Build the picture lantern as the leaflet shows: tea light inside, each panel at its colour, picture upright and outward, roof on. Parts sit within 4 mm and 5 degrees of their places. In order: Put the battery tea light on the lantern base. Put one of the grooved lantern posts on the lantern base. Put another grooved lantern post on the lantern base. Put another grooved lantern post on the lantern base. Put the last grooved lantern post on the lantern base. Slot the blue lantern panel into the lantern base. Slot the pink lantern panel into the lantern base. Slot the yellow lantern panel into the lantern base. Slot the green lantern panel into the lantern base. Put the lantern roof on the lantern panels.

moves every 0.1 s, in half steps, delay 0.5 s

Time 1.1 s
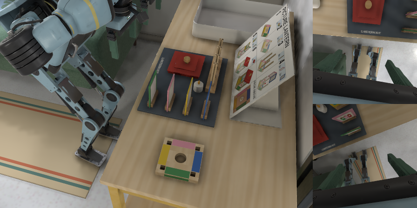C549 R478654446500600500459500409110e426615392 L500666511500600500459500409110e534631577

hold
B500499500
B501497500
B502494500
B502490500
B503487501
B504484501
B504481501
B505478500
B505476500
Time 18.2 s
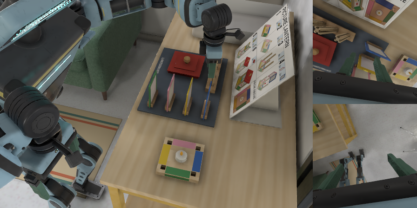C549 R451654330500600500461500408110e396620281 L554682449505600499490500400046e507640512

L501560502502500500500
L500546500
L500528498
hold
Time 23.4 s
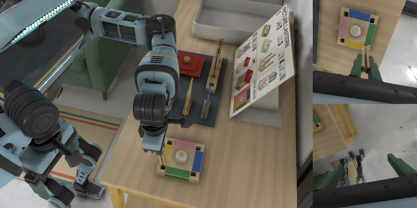C549 R451654330500600500461500408110e396620281 L508692371513599508477511403015e508639443

L500516498
L497506497
L493504496500500502500
L491506494
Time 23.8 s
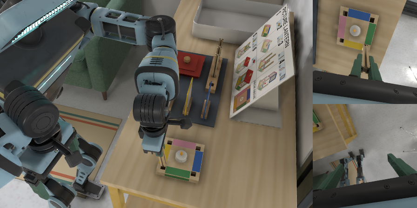C549 R451654330500600500461500408110e396620281 L508694371512599508476511403015e508640443

L491506494
L498502500497500505500
L505504503491500512500
L511506507490500516500
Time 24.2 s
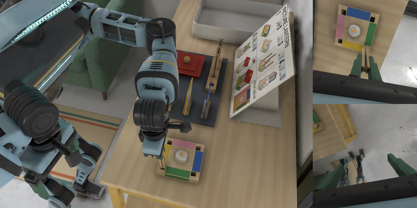C549 R451654330500600500461500408110e396620281 L508697371513599508477511403015e508642443

L513510507492500515500
L511510507494500509500
L507512506497498505500
L503508503
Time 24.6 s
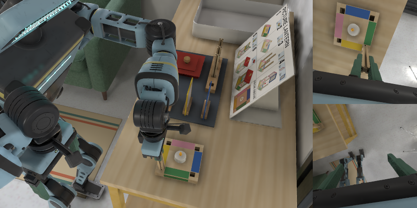C549 R451654330500600500461500408110e396620281 L507698370510599506476509403015e508643443

hold
L502504500
hold
L502504500500500500515
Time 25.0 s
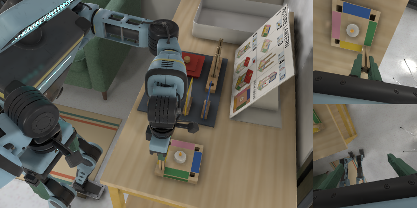C549 R451654330500600500461500408110e396620281 L509700371500600500476500403015e511646448

hold
hold
hold
hold
hold
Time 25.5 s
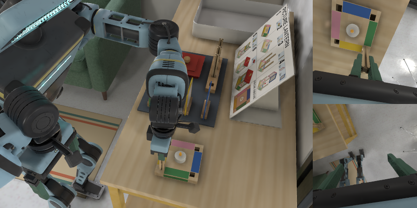C549 R451654330500600500461500408110e396620281 L509700371499600500476500403015e511647449

hold
L500490500500500500506e500488500
L500478500e500480500
L500458500
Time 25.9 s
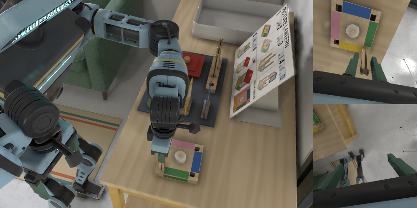C549 R451654330500600500461500408110e396620281 L509701371499600500477500403030e511647449

L500444502
L504434507
L508436518
L522446545500502500500
